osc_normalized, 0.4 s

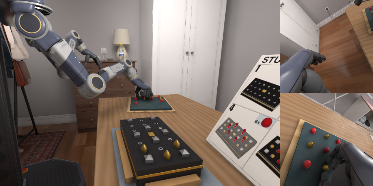R 603 -185 13, 0 0 -100, 66 -76 0, 12, tips 17 28 106, 17 66 108, 6 44 74, -10 40 66, -21 39 60. L 402 175 194, 0 -1 -100, -100 0 0, 96, tips 15 12 123, 21 -106 124, 4 -106 125, -13 -107 122, -28 -104 102. Base. Camera 108 -942 248, 51 83 -21, 85 -52 0

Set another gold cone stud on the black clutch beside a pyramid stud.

[0.001, 0.001, -0.005, 0.000, 0.000, 0.000, 0.88, 0.006, 0.025, 0.000, 0.008, -0.030, -0.001, 0.000, 0.000, 0.000, 0.000, 0.000, 0.000, 0.000, 0.000, 0.000, 0.000, 0.000, 0.000, 0.000, 0.000, 0.000, -1.00, 0.000, 0.000, 0.000, 0.000, 0.000, 0.000, 0.000, 0.000, 0.000, 0.000, 0.000, 0.000, 0.000, 0.000, 0.000, 0.000, 0.000, 0.000]
